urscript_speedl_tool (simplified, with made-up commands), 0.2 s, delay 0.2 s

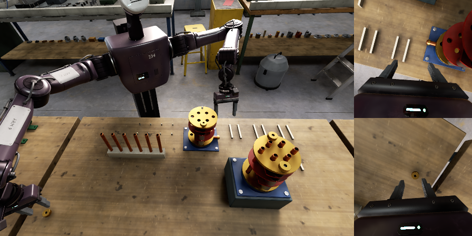R -534 659 167, 0 100 1, -90 1 -44, 46. L 222 647 594, 5 92 -39, -99 1 -12, 82. Base. Camera 736, -3 75 67, 100 4 0

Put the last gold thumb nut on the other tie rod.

right: speedl(in_tool([-0.004, 0.001, 0.017, 0.00, 0.00, 0.00]), a=5)
right: rq_move(147)
left: speedl(in_tool([0.000, 0.000, 0.000, 0.00, 0.00, 0.00]), a=5)
left: rq_move(64)
set_base([0.000, 0.000, 0.00])
